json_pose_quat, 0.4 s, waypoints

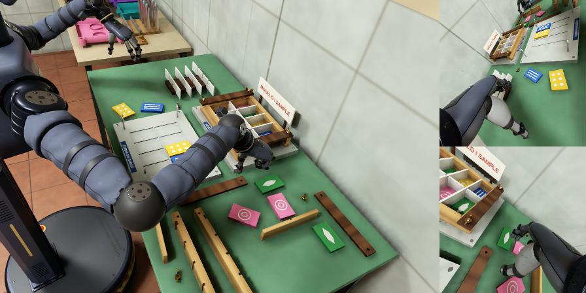R 554 -452 111, -1 2 -100, 97 -23 -1, 66, tips 15 6 125, 24 87 125, 6 87 125, -10 40 66, -22 39 60. L 460 270 173, 0 0 -100, -58 82 0, 96, tips 15 12 123, 21 -106 124, 4 -106 125, -13 -107 122, -28 -104 102. Base. Camera 37 -884 801, 48 55 -68, 80 -59 9
{"right": {"position": [0.554, -0.452, 0.111], "rotation": [0.008, -0.783, -0.622, -0.002], "gripper": 0.066, "thumb": [0.015, 0.006, 0.125], "index": [0.024, 0.087, 0.125], "middle": [0.006, 0.087, 0.125], "ring": [-0.010, 0.040, 0.066], "little": [-0.022, 0.039, 0.060]}, "left": {"position": [0.460, 0.270, 0.173], "rotation": [0.002, -0.302, 0.953, -0.002], "gripper": 0.096, "thumb": [0.015, 0.012, 0.123], "index": [0.021, -0.106, 0.124], "middle": [0.004, -0.106, 0.125], "ring": [-0.013, -0.107, 0.122], "little": [-0.028, -0.104, 0.102]}, "base": [0.000, 0.000, 0.000]}

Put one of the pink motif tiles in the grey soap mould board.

{"right": {"position": [0.600, -0.567, 0.044], "rotation": [0.002, -0.792, -0.611, 0.002], "thumb": [0.015, 0.006, 0.124], "index": [0.024, 0.088, 0.125], "middle": [0.007, 0.087, 0.125], "ring": [-0.010, 0.040, 0.067], "little": [-0.021, 0.039, 0.060]}}
